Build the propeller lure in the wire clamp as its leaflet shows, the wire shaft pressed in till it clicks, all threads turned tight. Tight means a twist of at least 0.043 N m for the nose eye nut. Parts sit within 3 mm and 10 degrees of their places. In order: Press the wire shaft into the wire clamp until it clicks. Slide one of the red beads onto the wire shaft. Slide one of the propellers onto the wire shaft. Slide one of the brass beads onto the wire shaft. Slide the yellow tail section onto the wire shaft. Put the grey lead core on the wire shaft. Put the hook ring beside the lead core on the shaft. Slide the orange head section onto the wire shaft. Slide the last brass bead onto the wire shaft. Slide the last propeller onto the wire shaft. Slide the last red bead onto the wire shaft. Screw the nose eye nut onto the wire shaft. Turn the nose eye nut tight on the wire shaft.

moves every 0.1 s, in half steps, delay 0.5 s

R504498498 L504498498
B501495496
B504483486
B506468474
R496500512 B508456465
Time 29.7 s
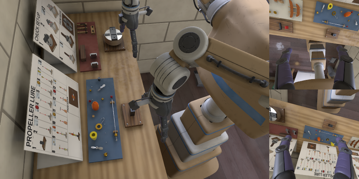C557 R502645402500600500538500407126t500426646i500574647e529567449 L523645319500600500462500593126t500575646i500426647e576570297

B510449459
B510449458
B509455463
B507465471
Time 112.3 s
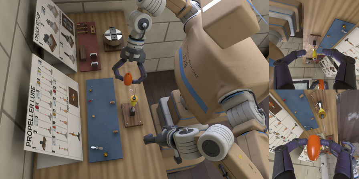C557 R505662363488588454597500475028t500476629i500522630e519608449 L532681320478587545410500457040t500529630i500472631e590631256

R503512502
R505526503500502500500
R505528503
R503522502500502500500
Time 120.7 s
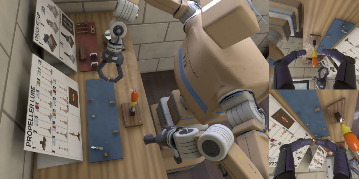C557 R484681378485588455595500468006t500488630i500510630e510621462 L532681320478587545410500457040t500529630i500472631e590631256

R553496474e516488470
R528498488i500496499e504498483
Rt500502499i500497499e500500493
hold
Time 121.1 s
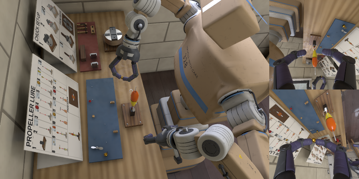C557 R500667369482588456592500462006t500488630i500510630e517610453 L532681320478587545410500457040t500529630i500472631e590631256

R500498503498500499500
R502498501
R502506501
R502514501
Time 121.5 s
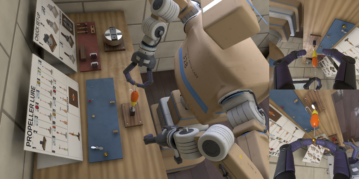C557 R511666362481588457592500460006t500488630i500511631e522606446 L532681320478587545410500457040t500529630i500472631e590631256

R502518501
R502522504
R502534504
R500542503
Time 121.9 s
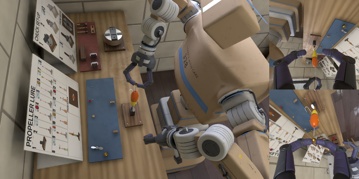C557 R511666362481588457592500460006t500488630i500511631e521606447 L532681320478587545410500457040t500529630i500472631e590631256

R500536503
R503520502500500500500t500501500i500497499 L500500503t500493500i500506500
R503508502i500499500 L489508502500494500500i500510500
Rt500499500i500501500 L473518503500486500500i500505500
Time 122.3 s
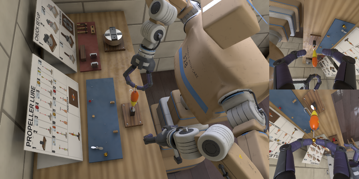C557 R511671362481588456592500460006t500488630i500511631e520608446 L532681320478587545410500457040t500529630i500472631e590631256

Rt500497500i500503500 L453532504500476500500i500505500e473500508
R503496507t500495500i500505500 L440544502500468500500t500499500i500503500
R508486520t500494500i500507500 L433548501497464500500t500498500i500503500
R513474534t500497500i500505500 L432550503497464500500t500497500
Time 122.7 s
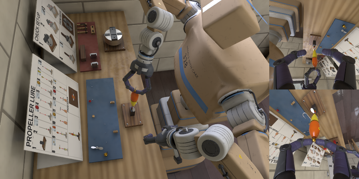C557 R511678362482588457592499460006t500488630i500511631e517612445 L532681320478587545410500457037t500527630i500473631e590631256

R516474550500496500500 L432548503499464502500t500499499i500503499
R514484564500490500500 L433550501499462502500t500498498i500506498
R508498582498484499500 L432548503499462502500t500500499i500501499
R504510598498478499500e487524608 L430548502499464502500t500499501i500498501
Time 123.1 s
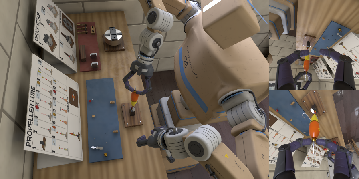C557 R511678362481588457592500460012t500484630i500514631e517612446 L522688320472587541418501443024t500522630i500481631e584631257

R501516606498474499500e494532619 L430550502499464502500
R502518604498472499500 L432550503497464500500
R502518604500474500500 L432548503497464500500e440516546
R503516600500476500500 L431548500499464502500
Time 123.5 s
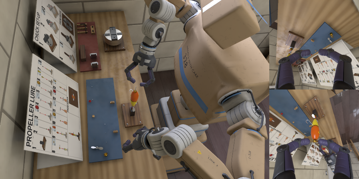C557 R514674372482588456593500463020t500481630i500518631e516610456 L507700320463588532436501423018t500519629i500484630e572634261

R504514581500480500500 L433548501499464502500
R504510557500484500500 L436546501499466502500
R504504530 L447536499499472502500
L464524499499480502500
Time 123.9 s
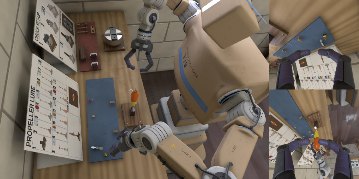C557 R514677393491587451598499480020t500481630i500518631e515617480 L492711320457588521457501409019t500518630i500483631e560638269

R503498500 L483512500499488502500
hold
hold
hold
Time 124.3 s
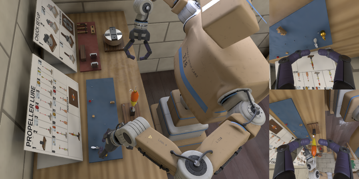C557 R514681410497586450600500494020t500481630i500518631e520625499 L477722319454589509482500402019t500518630i500482631e548643279

hold
hold
L502496497
R502496497
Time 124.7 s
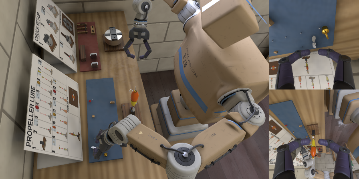C557 R514681411498587450600500495020t500481630i500518631e520625500 L471726319453588504492500400019t500518630i500482631e544646284

hold
R501498498 L503498500
hold
hold
L503510500
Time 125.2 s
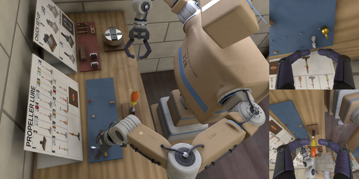C557 R514681411498587450600499495020t500481630i500518631e520625500 L471725319453588504491499400019t500518630i500482631e544646284

L503522500
L502524501
L502520501
L503516502
L503512500
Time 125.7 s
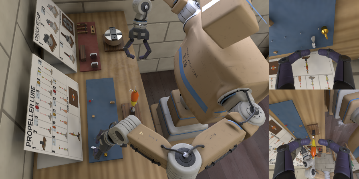C557 R514681411498587450600499495020t500481630i500518631e520625500 L471726319453588504491500400019t500518630i500482631e545646284

L503508500
hold
hold
Lt500495500i500505500
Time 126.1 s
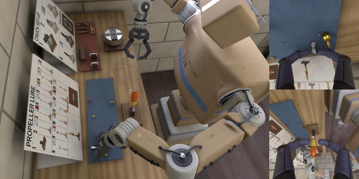C557 R514681411498587450600499495020t500481630i500518631e520625500 L471731319453588503492499400019t500518630i500482631e544649285

hold
hold
Lt500497501i500504501
Li500504501
Lt500502500i500500501
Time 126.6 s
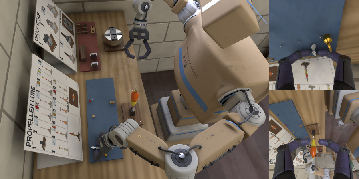C557 R514681411498587450600500495020t500481630i500518631e520625500 L471733319453588503492499400019t500518630i500483630e544650285

Lt500501499i500502498
Lt500499498i500504497
L503498500
L503488500t500497500i500504499
L504474501t500498500i500502500
L507454505500504500500t500499500i500501500e501470498
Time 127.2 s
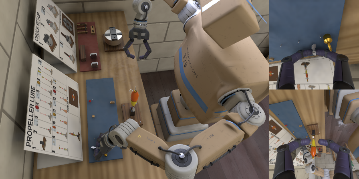C557 R514681411498587450600500495020t500481630i500518631e520625500 L471732319453588504491499400008t500513630i500488631e544650285

L514440512500508500500e504460498
L526426526501518498500t500498499i500502499
L537416538501526498500
L543410543500532500500
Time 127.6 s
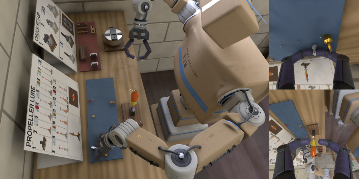C557 R514681411498587450600499495020t500481630i500518631e520625500 L471732319453588504491499400007t500513629i500489629e544650285

L545408544500532500500i500503499
L544408546501532498500i500504499
L542408547501534498500i500504498
L546412550500534497500t500497499i500505498e516444509
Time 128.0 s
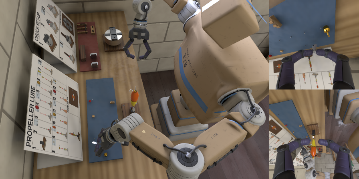C557 R514681411498587450600499495020t500481630i500518631e520625500 L474720322454588507485500401007t500513629i500489630e546642283

L547414551498532499500e514448512
L549416555500532500500e512454514
L551418556501532498500
L554418558501532498500
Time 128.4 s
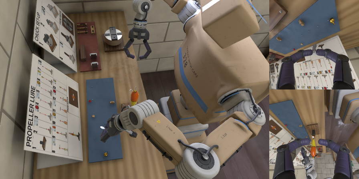C557 R514681411498587450600499495020t500481630i500518631e520625500 L482704331455588516465500406007t500513629i500489630e550632280

L553422560501532498500
L552434559501530498500
L553446557501526498500
L546468550
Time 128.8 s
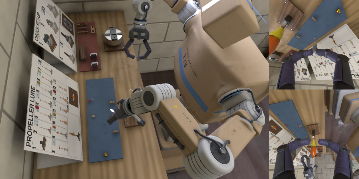C557 R514681411498587450600499495020t500481630i500518631e520625500 L492683343461588527442499419006t500512630i500490630e553621282

L540486541500506500500
L524496522t500498499i500503499
L510498507i500502499
L503498500501500498500
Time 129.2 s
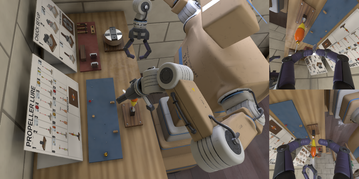C557 R514681411498587450600499495020t500481630i500518631e520625500 L504668356469588535425500434006t500512630i500490630e556612287

hold
L503500500
L502508501498496506500
L502518501496494509500
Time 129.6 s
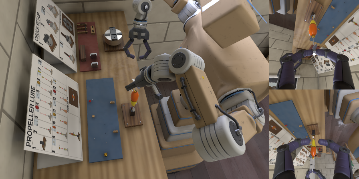C557 R514681411498587450600499495020t500481630i500518631e520625500 L511664364471588537421499439006t500513630i500490630e556609290

L502520501497494508500
L503518500499496504500
L503514500500500503500
L503512500499506502500
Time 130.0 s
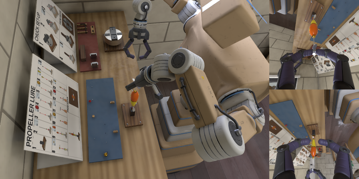C557 R514681411498587450600499495020t500481630i500518631e520625500 L511664364471588537421500439006t500513630i500489630e555609290

L503510500499516502500
L503510500500526500500
L502512497500534500500e500518483
L501512498500536500500
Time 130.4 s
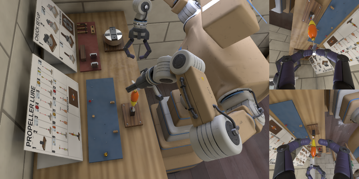C557 R514681411498587450600499495020t500481630i500518631e520625500 L511668365465587534423495436007t500512630i500489630e554610291

L503510500502532501500
L503510500502528501500
L503510500500518500500
R501500498 L503510500t500499499
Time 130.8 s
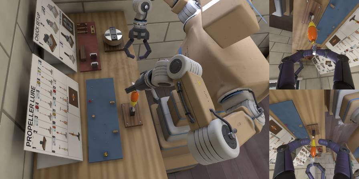C557 R514681411498587450600500495020t500481630i500518631e520625500 L511671365469587537417494445006t500513630i500489630e553613289

R487510491500502500500 Lt500499500i500501500
R469524481500506500500 Lt500501500i500499500
R450538470500510500500 Lt500503500i500497500
R435550461502512501500e468520452 L502496497t500505500i500495500
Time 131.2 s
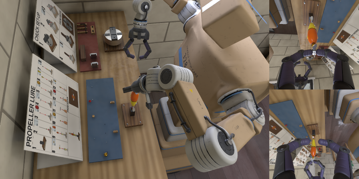C557 R514681411498587450600500495020t500481630i500518631e520625500 L511674365479587544406494467007t500512630i500489630e553617286

R427556458502514501500 L509486484
R425558457502516501500 L518474468i500496500
R428556456502516501500 L526476452
R428556456500516503500 L533486440501498498500
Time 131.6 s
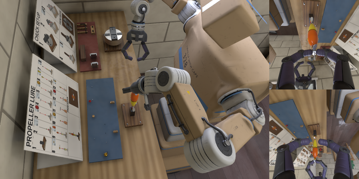C557 R510684409497587450600499493020t500481630i500518631e518627498 L511676365480587545405494469008t500513630i500489631e553618286

R426556455500516503500 L538502426502494497500
R425558457500516503500 L541516414501492496500
R425558457500516503500 L545524409502492494500e569530434
R427556458500514503500 L545524412502492494500
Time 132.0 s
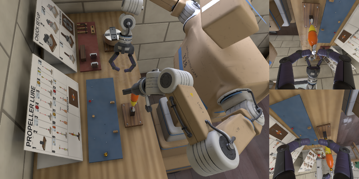C557 R495696400494587452599498484020t500481630i500519631e511632487 L512673361480587545405494469017t500518630i500484631e555617283

R427556458500514503500 L545522412501492496500
R427554461500516503500 L543522415501492496500
R443540470500514503500 L535518434501492496500
R461526479 L524512456
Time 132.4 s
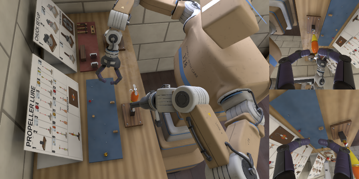C557 R478709390489588454596498474020t500481630i500519631e506639473 L520674346479587545406495465018t500518630i500483631e566621270

R480514491499504502500 L512504479500498497500
R494502498 L505498496
hold
hold
